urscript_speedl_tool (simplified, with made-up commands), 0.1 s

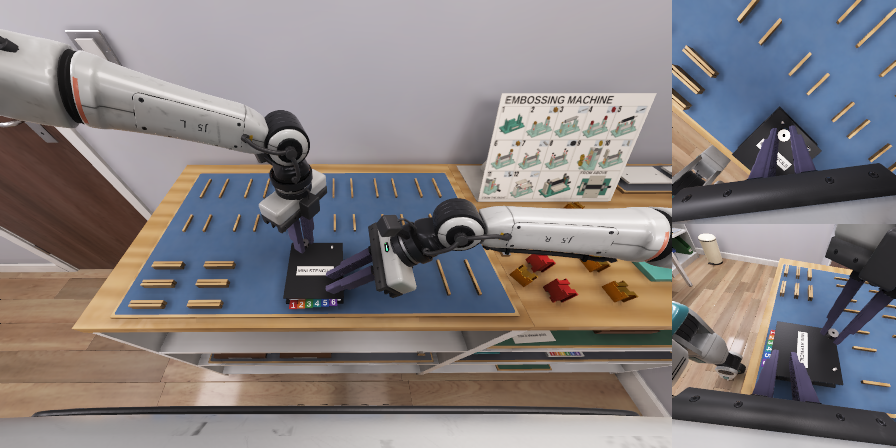R -5 435 209, -70 71 -1, -1 0 100, 20. L -74 427 301, 0 100 0, 59 0 81, 21. Base. Head 0 50. Camera 1354, 0 77 64, 100 0 0

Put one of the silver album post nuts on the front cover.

right: speedl(in_tool([0.000, 0.000, 0.000, 0.00, 0.00, 0.00]), a=5)
right: rq_move(214)
left: speedl(in_tool([-0.002, 0.005, 0.000, 0.00, 0.00, 0.00]), a=5)
left: rq_move(234)
set_base([0.000, 0.000, 0.00])
set_head([0.00, 0.00])
